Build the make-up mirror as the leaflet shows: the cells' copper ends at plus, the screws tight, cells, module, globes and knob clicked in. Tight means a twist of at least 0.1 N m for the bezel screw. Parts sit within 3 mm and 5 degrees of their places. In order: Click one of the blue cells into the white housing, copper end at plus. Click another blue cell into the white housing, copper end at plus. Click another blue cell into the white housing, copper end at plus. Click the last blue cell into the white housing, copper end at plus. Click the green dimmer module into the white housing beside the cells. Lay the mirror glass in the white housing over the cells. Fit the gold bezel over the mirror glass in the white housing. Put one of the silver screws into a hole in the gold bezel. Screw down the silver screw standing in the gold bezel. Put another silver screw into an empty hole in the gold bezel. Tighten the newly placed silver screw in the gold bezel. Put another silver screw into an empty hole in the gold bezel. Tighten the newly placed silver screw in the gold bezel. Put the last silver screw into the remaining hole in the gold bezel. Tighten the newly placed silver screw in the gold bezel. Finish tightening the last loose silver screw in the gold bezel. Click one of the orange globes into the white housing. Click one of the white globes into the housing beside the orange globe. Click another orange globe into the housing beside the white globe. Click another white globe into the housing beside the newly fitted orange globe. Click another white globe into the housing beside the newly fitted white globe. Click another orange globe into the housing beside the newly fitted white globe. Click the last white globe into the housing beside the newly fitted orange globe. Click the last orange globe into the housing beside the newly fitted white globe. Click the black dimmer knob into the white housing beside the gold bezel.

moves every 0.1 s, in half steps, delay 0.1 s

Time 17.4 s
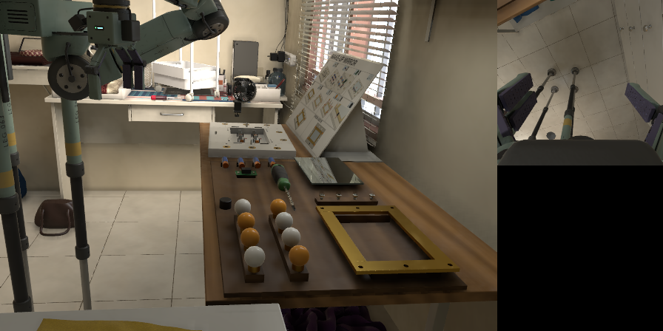C520 R438540451500600500474500403120e473502531

hold
B500499501
B500495503
B501489507
B501484510
B501479513
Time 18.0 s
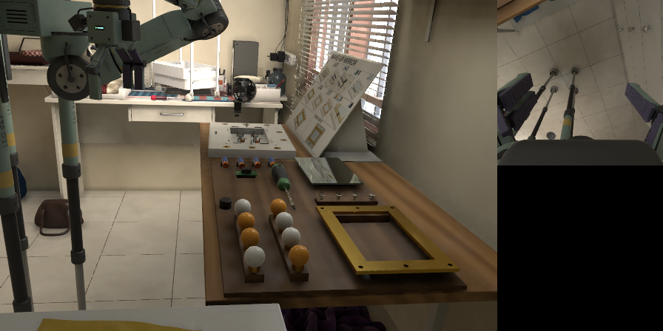C520 R439539450500600500475500403120e472502530

B501474516
B502470519
B502467521
B502463524
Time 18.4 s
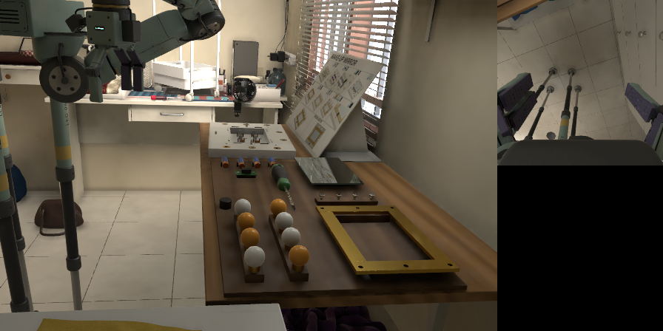C520 R440539444500600500479500402120e470502526

B502460525
B503459526
B503458527
B503458527
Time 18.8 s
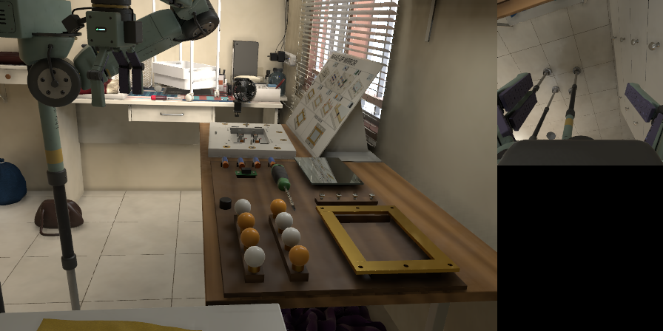C520 R443539435500600500487500401120e467502519

B503459526
B503458527
B503460526
B502461525
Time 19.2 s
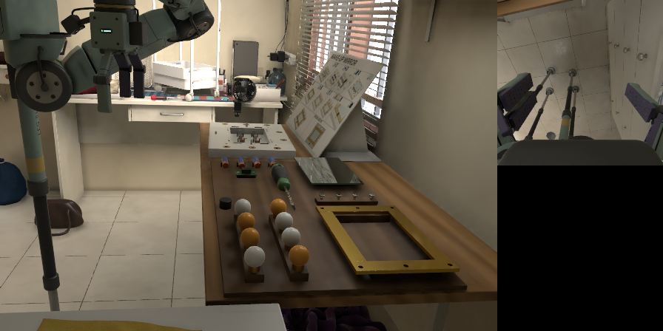C520 R448540426500600500495500400120e464502512

B502466522
B502468520
B502472518
B501477515
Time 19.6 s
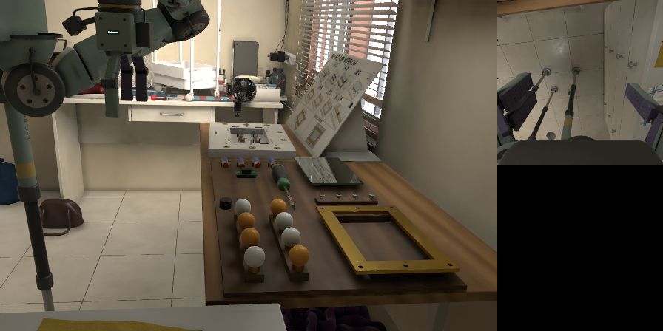C520 R452539418500600500502500400120e462502505

B501481512
B501485509
B500490506
hold
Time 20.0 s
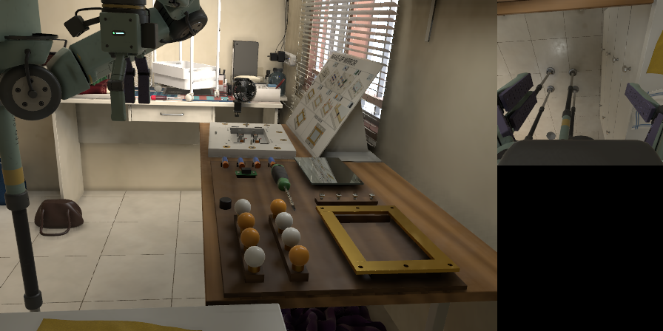C520 R454540414500600500506500400120e462502501

hold
hold
hold
hold
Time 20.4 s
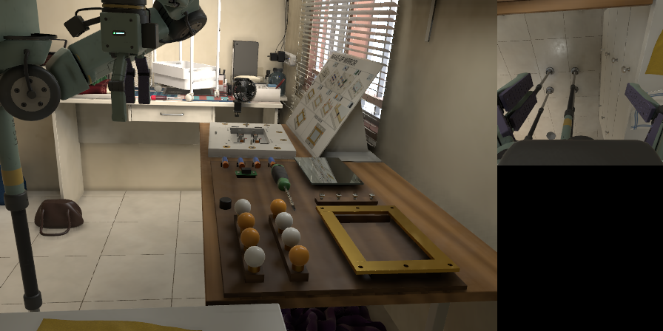C520 R454540414500600500506500400120e461502501

hold
R509510526496486499460
R520520555492470498460
R528528577488458498460
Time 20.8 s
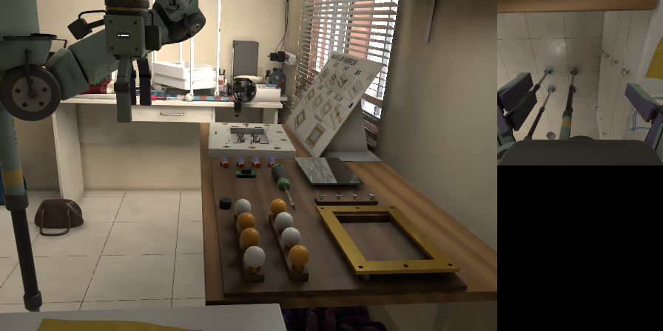C520 R456541417500600498513498401119e460503503

R531532585488452498460
R530534589489450496460
R530532587489450494460
R532532588489450492460
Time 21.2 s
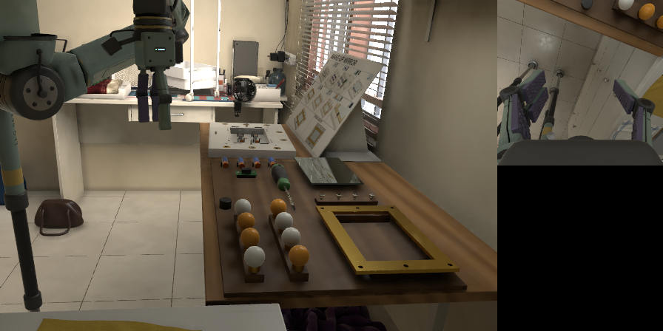C520 R462548436505599490547488412089e448513525

R532532588489452492460
R532532590491452492460
R533534592492450490460e404540553
R532532588494450489466
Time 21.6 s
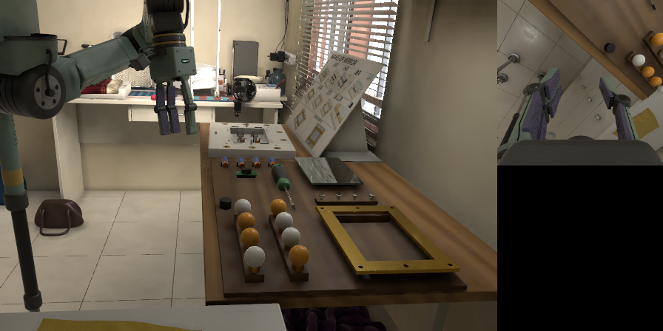C520 R469555455516598485574478436052e429524541

R532532590494450489500
R532532590496450487500
R532532590496452487500
R532532590498450487500
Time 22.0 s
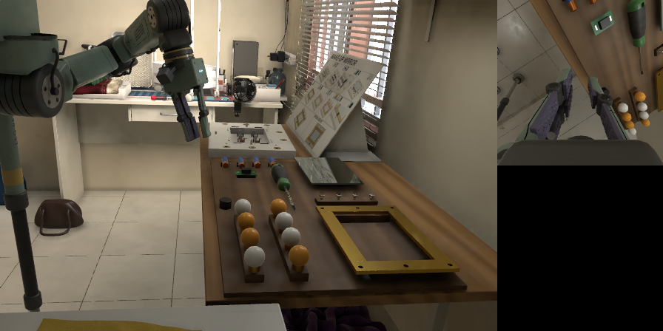C520 R476562475529595490590469469023e409532549

R530532587498452487500
R532540590501450486500
R529544581502456488500
R517550550502472492500
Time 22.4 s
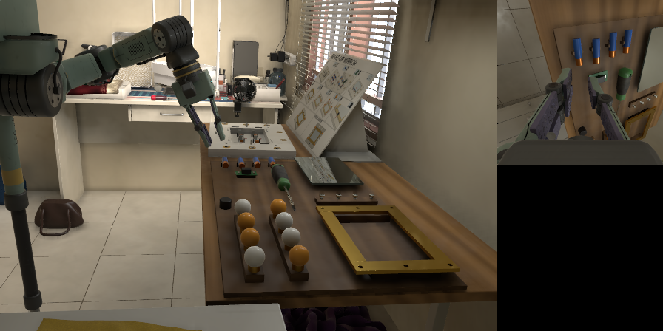C520 R483571494540592501592460504023e395539551

R507552518
R502534502502498498500
hold
hold
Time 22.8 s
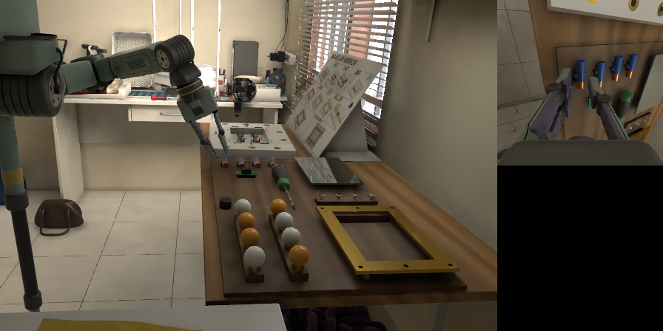C520 R484579498542591505590458511023e391544551

R500500498
R502504498
R510516502
R516528503500502500500
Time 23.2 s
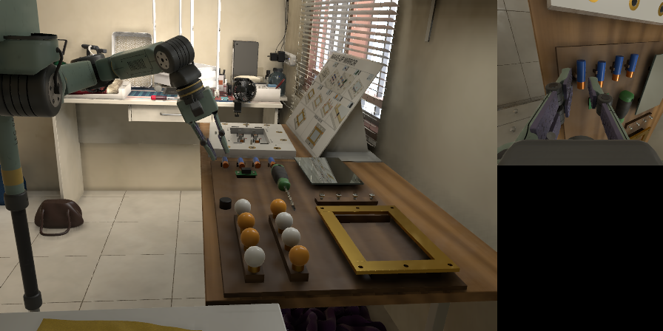C520 R485580498542591505590458511023e391544551

R516528503
R510520502
R504510501
hold
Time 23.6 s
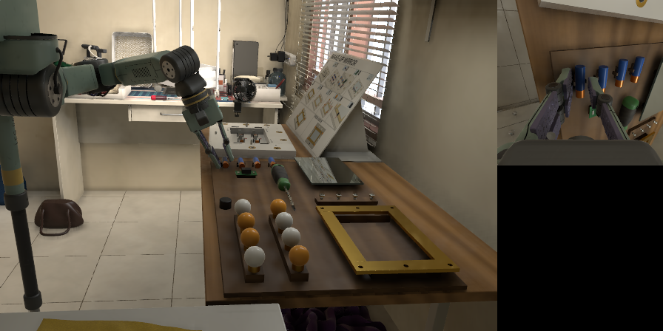C520 R488585499542591505590458510023e393547551

R500500500500500500477
hold
hold
hold
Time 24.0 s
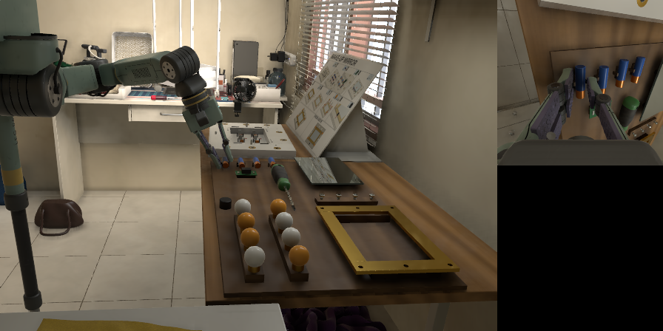C520 R488585499542591505590458510016e393547551

hold
hold
hold
hold
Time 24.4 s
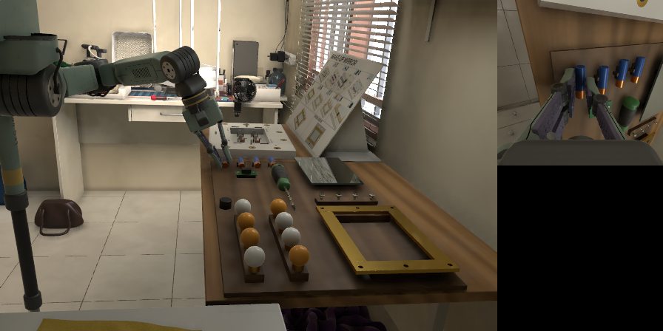C520 R488585499542591505590458510014e393547551

hold
hold
R500468500
R501438504
R507432528
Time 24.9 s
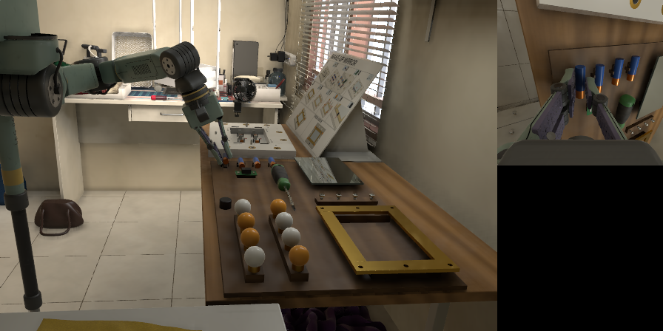C520 R488580499542591505590458510013e393546551

R516446556
R521470579e479504502
R527490595500502500500
R527500601
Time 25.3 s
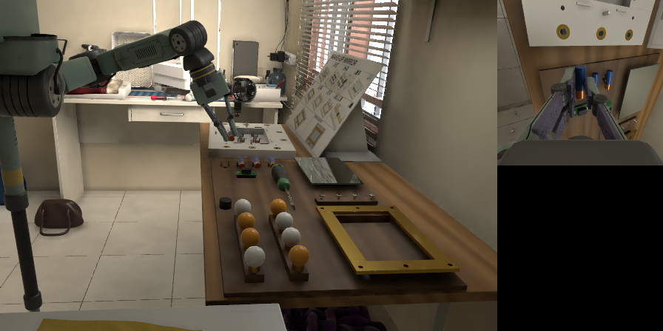C520 R491571512542591504590458510013e391541552

R526500601500502498500
R526500601
R527500603
R527500601502502500500
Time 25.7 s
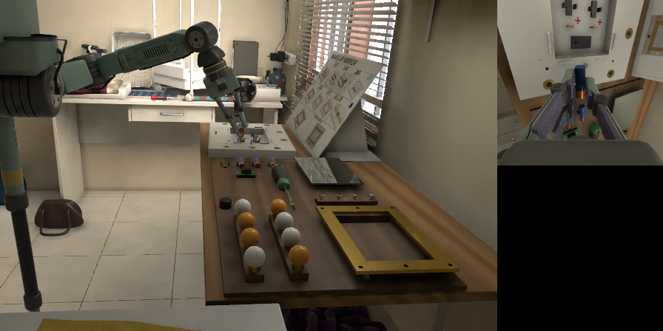C520 R497571534542591503590458509013e388544551

R527500603
R526500601
R528500601502500498500
R527504601
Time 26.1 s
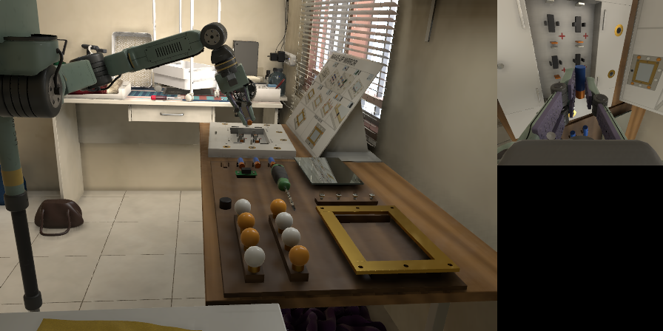C520 R503571557542591502591458507013e391544552

R525510592502502498500
R517526560
R508540530
R502530509
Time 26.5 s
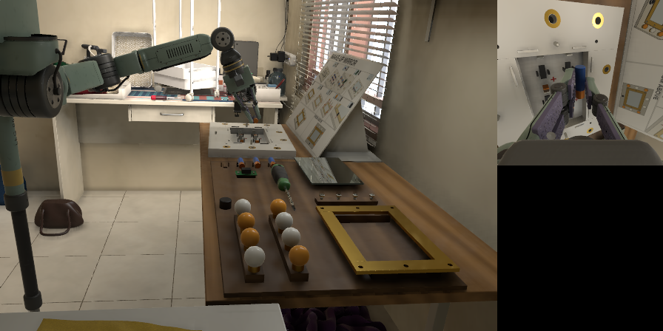C520 R507575573542591502590458506013e397544551

hold
hold
R500520498
R500542498
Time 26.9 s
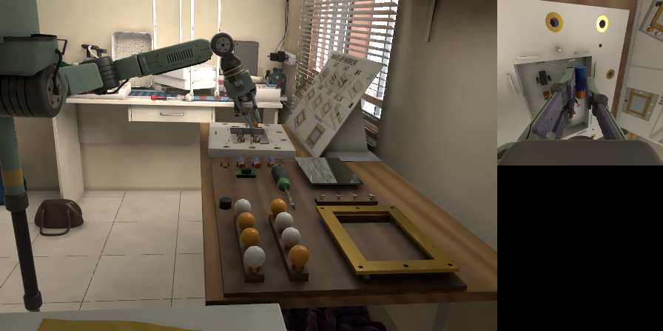C520 R507578573542590503590457506013e396546551

R500540498
R500528500
R498518500e502518498
R500520500e502516498
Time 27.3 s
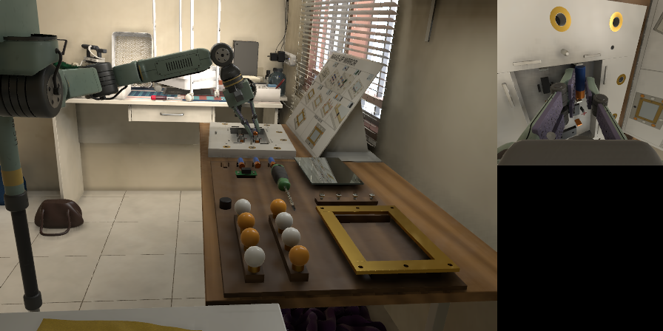C520 R507585573543590503590457506013e395550551

R500518498
hold
hold
R500506498
R500500498499500504510
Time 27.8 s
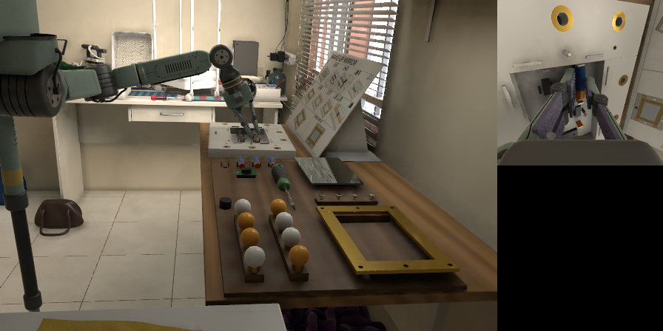C520 R507586573543590503590456506013e395551551

R500500498500500502506
hold
R500498500
hold
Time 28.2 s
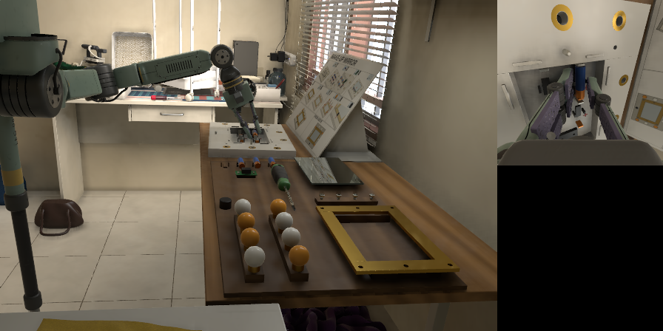C520 R507586573543590503590457506020e395551551

hold
R500500500
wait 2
R496470499
R493440497500500500503
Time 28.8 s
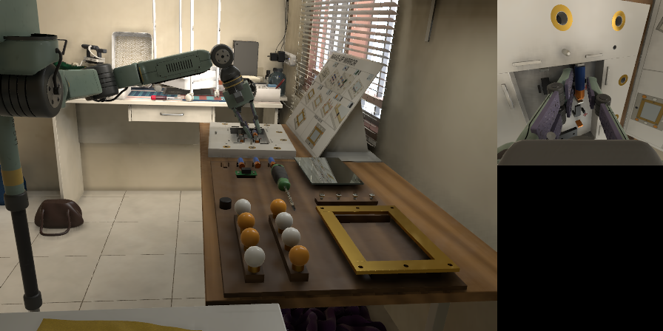C520 R507585573542590503590457506020e396551551

R490428476
R489438449500498502500
R488464422
R486488406500498500500
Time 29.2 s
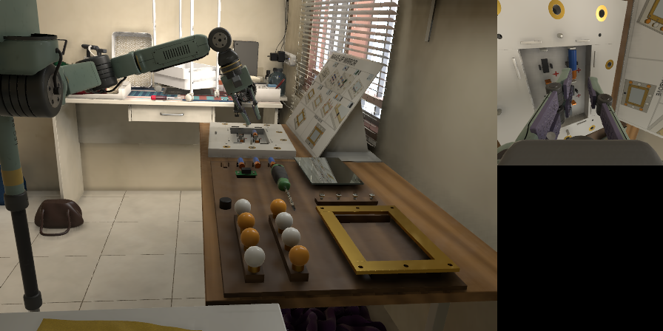C520 R505572568542591503590458507023e394544551

R485500399
R485502395498498500500
R485502397e498504500
R483502397498498502500e506502503
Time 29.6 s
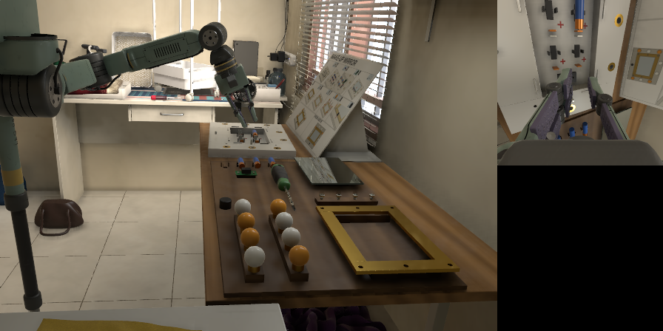C520 R502571546542590505590457508023e390543552

R485500397
R485500395
R485500397500498500500
R485502397
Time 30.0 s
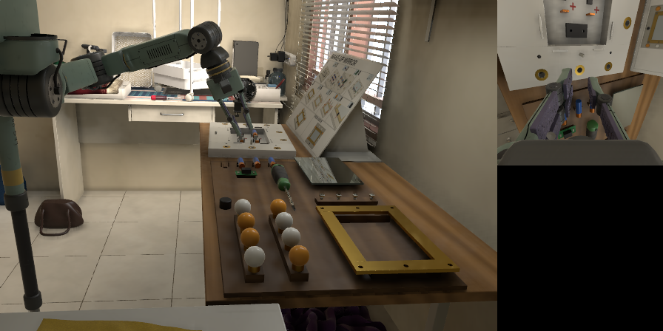C520 R499571524542591505590458509023e392542552

R484510401
R487520410498498502500
R492534444
R496546477
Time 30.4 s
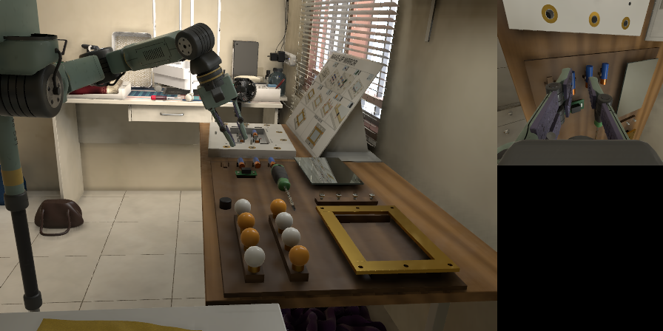C520 R495573503542591506590458511023e399539551

R499532496
R500510500
hold
hold
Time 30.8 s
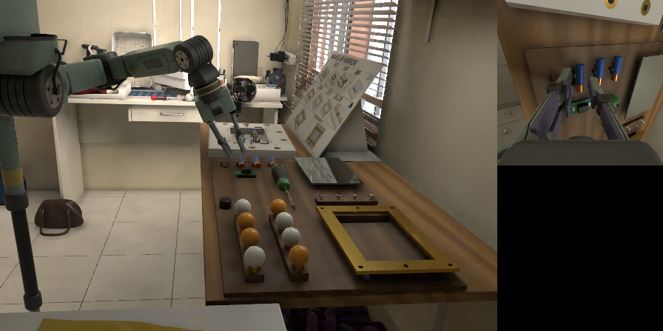C520 R495579500542591505590458511023e400542551

hold
hold
R502500502
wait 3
R507516495500502500500
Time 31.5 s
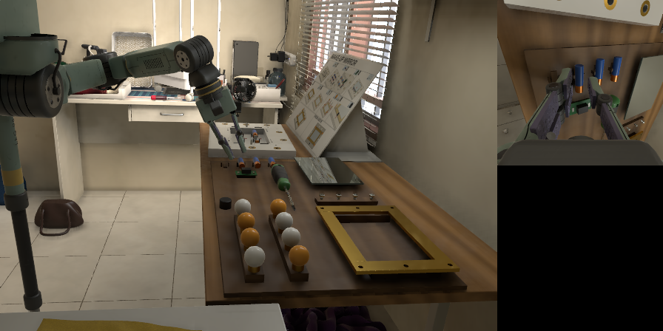C520 R495579500542591505590458511023e400542551

R514530490e515526499
R514530492e510524500
R509522498
R504510501
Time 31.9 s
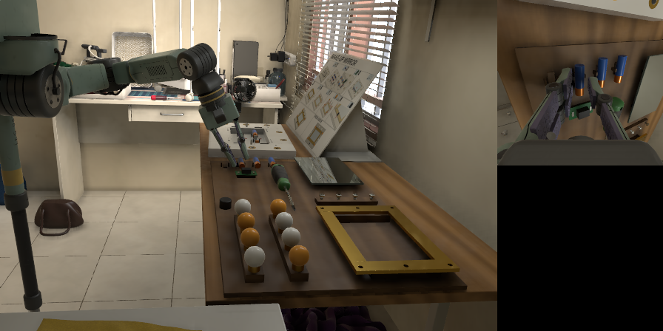C520 R497584499542591505590458511023e402546551

hold
hold
R502502500500500498477
hold
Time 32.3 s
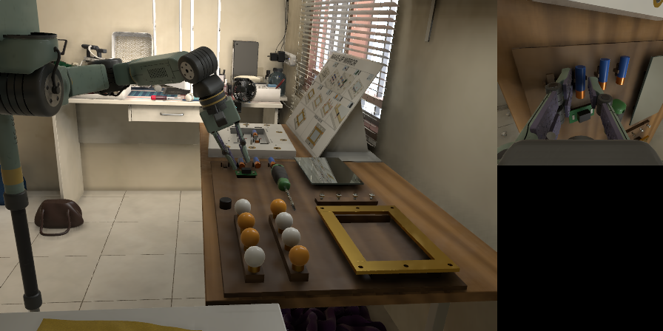C520 R498585499541591505590458511023e402546551

hold
hold
hold
hold
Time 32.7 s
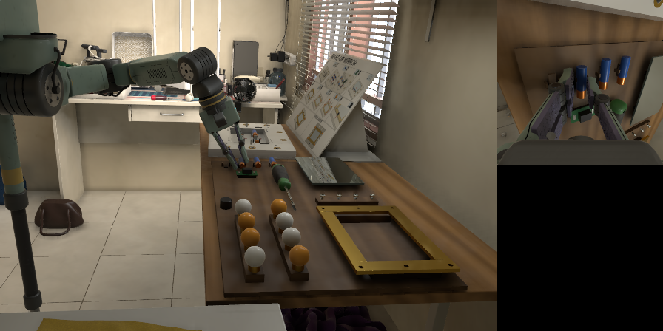C520 R497585499542591505590458511018e402546551

hold
hold
hold
hold
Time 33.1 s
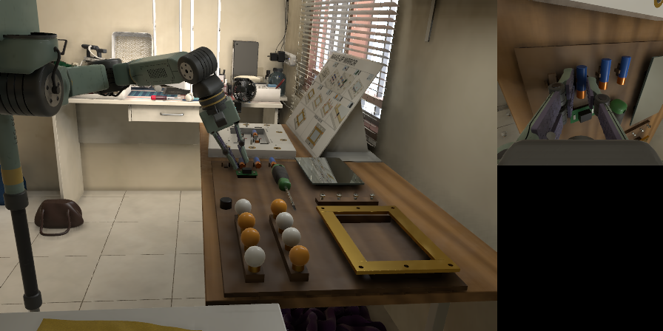C520 R497585499542591505590458511017e402546551

hold
hold
hold
hold
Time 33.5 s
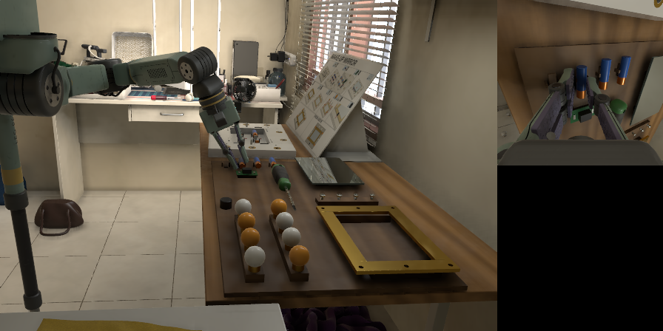C520 R497585499542591505590458511017e402546551

hold
hold
hold
hold
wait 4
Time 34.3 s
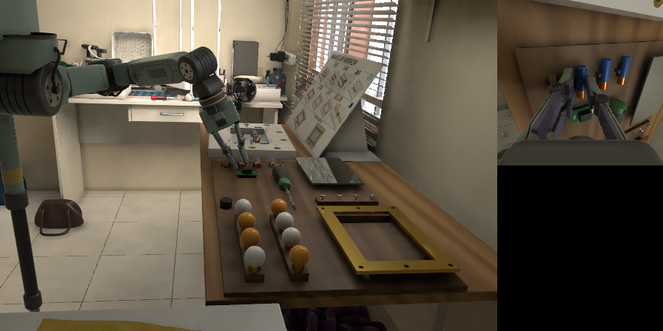C520 R497585499542591505590458511017e402546551

hold
hold
hold
hold
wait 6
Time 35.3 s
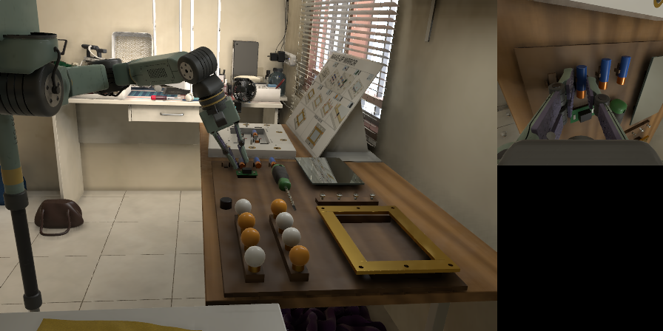C520 R497585499542591505590458511017e402546551

hold
hold
hold
hold
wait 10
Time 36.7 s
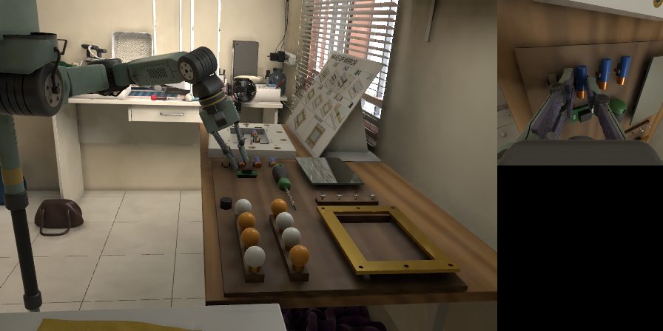C520 R497585499542591505590458511017e402546551

hold
hold
hold
hold
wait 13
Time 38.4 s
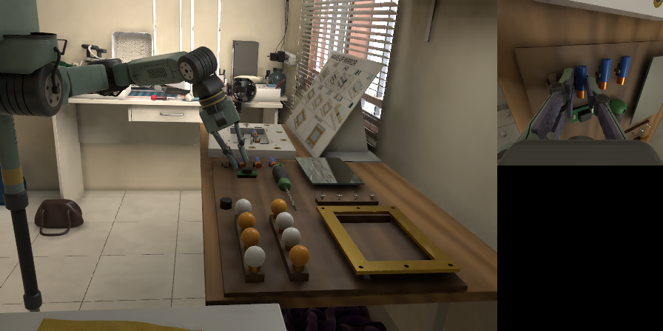C520 R497585499542591505590458511017e402546551

hold
hold
hold
hold
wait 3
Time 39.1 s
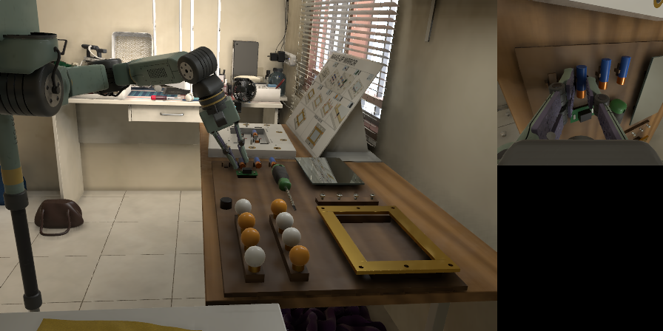C520 R497585499542591505590458511017e402546551

hold
hold
hold
hold
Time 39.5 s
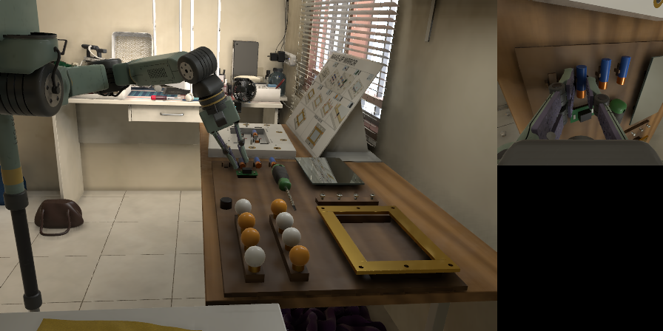C520 R497585499542591505590458511016e402546551

hold
hold
hold
hold
